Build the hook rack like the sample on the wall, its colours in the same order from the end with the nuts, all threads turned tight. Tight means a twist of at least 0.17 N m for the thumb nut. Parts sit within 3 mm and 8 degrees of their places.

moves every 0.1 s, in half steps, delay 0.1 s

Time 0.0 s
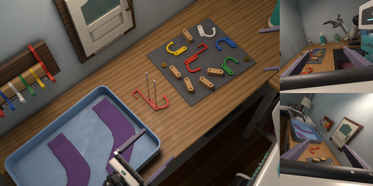C562 R591743420401514499494461592128e670797383 L496767343573507568568501427128e495788245

hold
R500494500 L500494500
R500480500e499480502 L500480500e500482500
R500464500e500464500 L500464500e500464500
R500456500e502456501 L500454500e500456500
R500456500e501456503 L500456500e498458499
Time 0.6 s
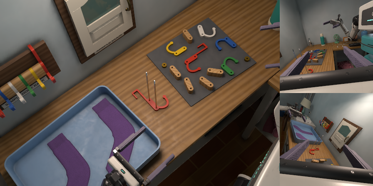C562 R591737420401514499494461592128e670793383 L496761343573507568568501427128e495784246

R500462500e498462499 L500462500e500460500
R500476500e497472492 L500476500e503470499
hold
hold
hold
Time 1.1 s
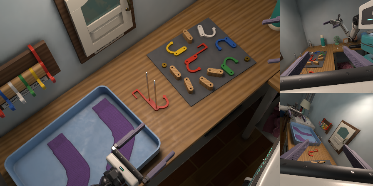C562 R591730420401514499494461592128e670784382 L496754343573507568568501427128e495775245

hold
hold
B503500500
B514500500
B530500500
B544500499
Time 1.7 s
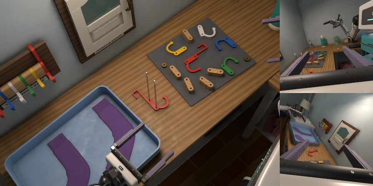C562 R590730421401513499494461592128e668784384 L495754344573507568568501427128e493775247

B551500499
B551500500
B546500500
B534500499
B518500499
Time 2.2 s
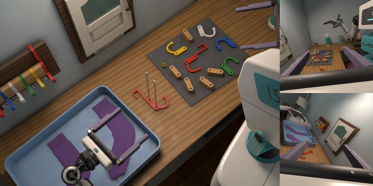C562 R568730437401514499494461592128e647784399 L473754360573507568568500427128e472775262

hold
hold
hold
hold
hold
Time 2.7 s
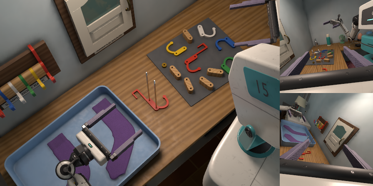C562 R565730439401514499494461592128e644784402 L470754363573507568568501427128e468775265

hold
E502501
E519507
E547516
E575526
E588531
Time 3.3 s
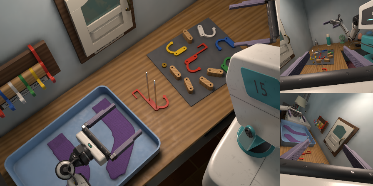C562 R565730439401514499494461592128e644784402 L470754363573507568568501427128e468775265

E580528
E552518
hold
hold
hold
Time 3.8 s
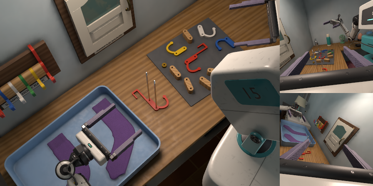C562 R565730439401514499494461592128e644784402 L470754363573507568568501427128e468775265

hold
hold
hold
R498526504495504494460
R497556508491508487460
R496584511487512479460
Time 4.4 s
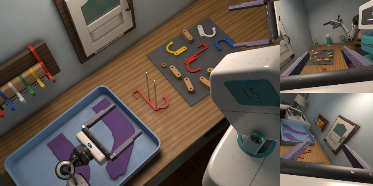C562 R565734440401517501495464593128e644785401 L470754363573507568568501427128e468775265

R496606514483516475500
R496620517481518472500
R496624517481518469460
R498624515481518469460
R499624517481520469460
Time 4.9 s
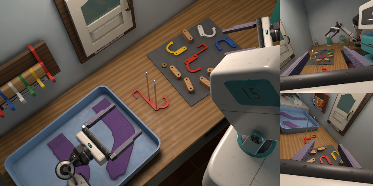C562 R564768445411544511504482598087e648788386 L470754363573507568568501427128e468775265

R499624517481520469460
R499624514481518469477
R501618513481518472500
R501608513482518473500
R499584508487514479500
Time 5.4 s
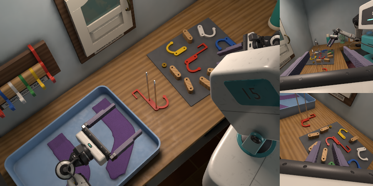C562 R563799448427567515517496599042e650787382 L470754363573507568568501427128e468775265

R500556506492510485500
R501528504496504493500
R501508502
hold
hold
hold
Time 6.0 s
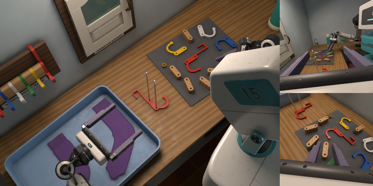C562 R563809449434574515522500598042e650787384 L470754363573507568568501427128e468775265

hold
R503522500
R504546502499502498500
R503556500
R503558500
R501546502
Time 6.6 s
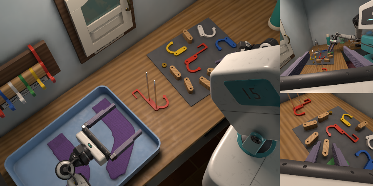C562 R564817449435575515523501597042e649788381 L470754363573507568568501427128e468775265

R500530500
R499516498
hold
hold
R501500502500500500460
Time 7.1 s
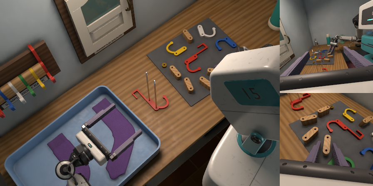C562 R564825449435575515523500597042e648789378 L470754363573507568568501427128e468775265

R501500502500500500460
R500498500500500500460
hold
R500500500500500500468
hold
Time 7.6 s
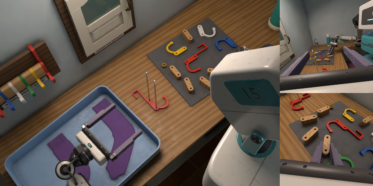C562 R564825449435575515523500597023e649789378 L470754363573507568568501427128e468775265

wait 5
R500476500e498500504
R499450498e502496514
R488434492494498502500e504492531
R476428484485496508500e498492544
R454430471473490515500e486496557
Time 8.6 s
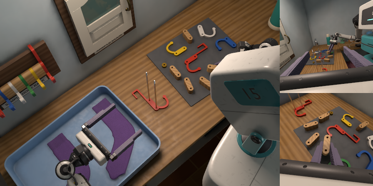C562 R562814448434574512522504597023e649788381 L470754363573507568568501427128e468775265

R433434457463486519500e473500566
R420434448461486513500
R416430446464486505500
R416428446475488495500
R420432451485494486500
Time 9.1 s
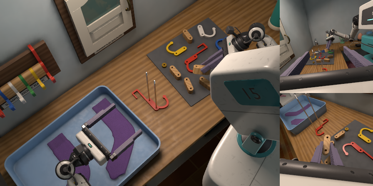C562 R542795436428567481509536593023e641786401 L470754363573507568568501427128e468775265

R425438457499504480500e448452599
R430442463507512478500e441438597
R437450470513518481500e443428590
R445456479517524486500e437434574
R450460482518528490500
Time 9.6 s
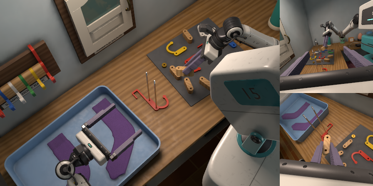C562 R524779425441580489525530592023e627770429 L470754363573507568568501427128e468775265

R447458482521534490500
R440452480526546493500
R442446482528550499500
R451452484524544503500e372434511
R463462488520538504500e416388520
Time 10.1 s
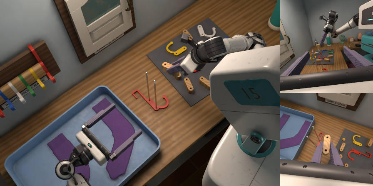C562 R509767420450582529560508580023e590761439 L470754363573507568568501427128e468775265

R471468491517532504500e439374516
R476474491514526504500e449386502
R485482495510518502500e465422496
R494492500e489464496
hold
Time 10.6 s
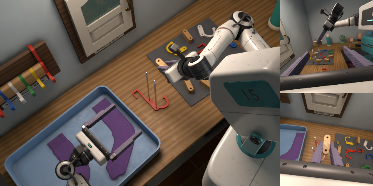C562 R502760418459574552578499562023e572733441 L470754363573507568568501427128e468776265

hold
hold
hold
R479500489e478486490
R459500480500502500500e463470485 Le500500500
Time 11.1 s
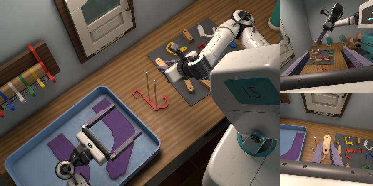C562 R502760418459575552578500562023e573732441 L470754363573507568568501427128e469774265

R445500476e456458480 Le500500500
R444500475e462454480
R463506482e477466486
R484512490e493484495
R495514497e500494500
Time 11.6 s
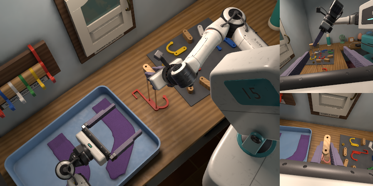C562 R489761412459575552579500562023e562721436 L470754363573507568568501427128e469775265

R500512500e504490502
R500512500e504490502
R500512500e504492502
R501514502
hold
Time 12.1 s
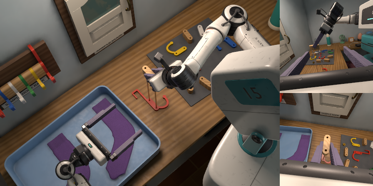C562 R489763412458574553579500562023e563719436 L470754363573507568568501427128e469774265

hold
hold
R503504500e500496500
R503496500e502484499
R501498502e504480499
R500504500e502488499
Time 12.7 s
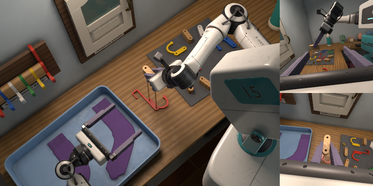C562 R489762413459575552579500562023e563717436 L470754363573507568568501427128e469774265

R500510500e499498498
R502512499e500502500
hold
hold
hold
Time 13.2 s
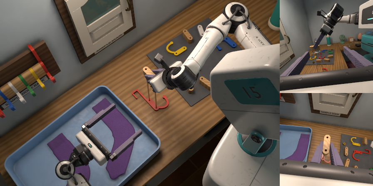C562 R490764412459575552579500562023e564716436 L470754363573507568568501427128e469774265

hold
R500524500
R500552500
R498570501
R500580500
R500586500
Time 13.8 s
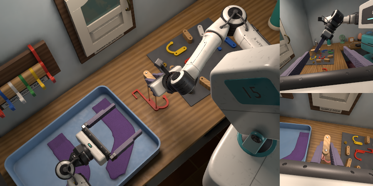C562 R489774413459575552579500562023e563721437 L470754363573507568568501427128e469774265

R500586500
R500584500e496540495
R502584499e495538494 Le500500500
R502586499e493538492
R500586500
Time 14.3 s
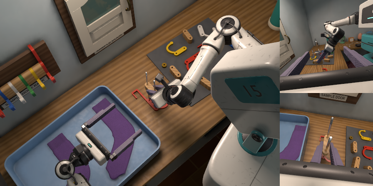C562 R490798413459575552579500562023e562733436 L470754363573507568568501427128e469773265

R499580498
R502578499
R502562499
R500544500
R500528500
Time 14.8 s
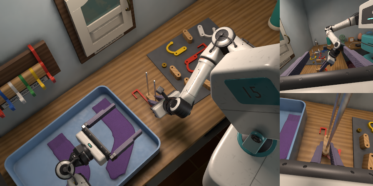C562 R489819412459575552579500562023e561744433 L470754363573507568568501427128e469774265

R500518500500500500516
R502512499
hold
hold
hold
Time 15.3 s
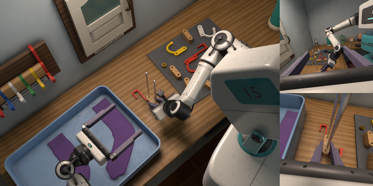C562 R490824412459575552579500562035e561747432 L470754363573507568568501427128e469774265

hold
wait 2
R514492483
R531484462e490496495
R543478452
R548474458500500500491e493492498
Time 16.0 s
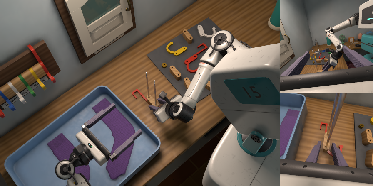C562 R494822407459575552579500562039e560747432 L470754363573507568568501427128e469774265

R549474489500498500500e511480512
R545474527e539470532
R548472564500498500500e575462549
R549470590500496500500e605450557
R547472602500494500500
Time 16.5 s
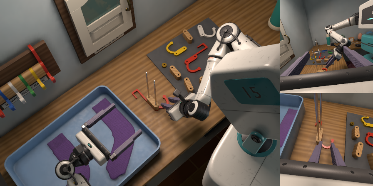C562 R506815410458574552577500563030e568741438 L470754363573507568568501427128e469774265

R539476609503492500500
R529482613503492500500
R521488615501492502500e619466508
R509496617501490502500
R499500618501488502500
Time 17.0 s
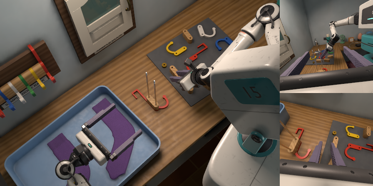C562 R516809440453574549573500569030e604729447 L470754363573507568568501427128e469774265

R491508617501488502500
R484512615501490502500
R480514613501490502500
R479512606501488502500
R483510581501490502500
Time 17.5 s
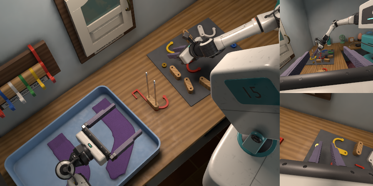C562 R513811473448573544565500576030e615728446 L470754363573507568568501427128e469774265

R488506553501494502500
R493504525
hold
hold
hold
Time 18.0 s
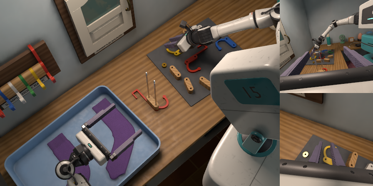C562 R510813486445572542561500579030e612728446 L470754363573507568568501427128e469774265

hold
R500500500
R500512500
R500532497500498500500
R500548497500496500500
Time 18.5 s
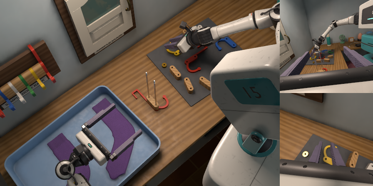C562 R510815486445572542561500579030e612728446 L470754363573507568568501427128e469774265

R500556500
R500550500
R499536498
R499522498
hold
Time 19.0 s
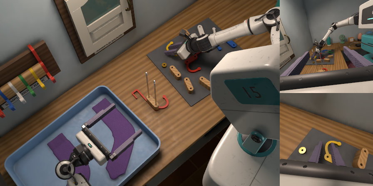C562 R510827485444572541559500580030e608735446 L470754363573507568568501427128e469774265

hold
hold
R502500499500500500470
hold
hold
hold
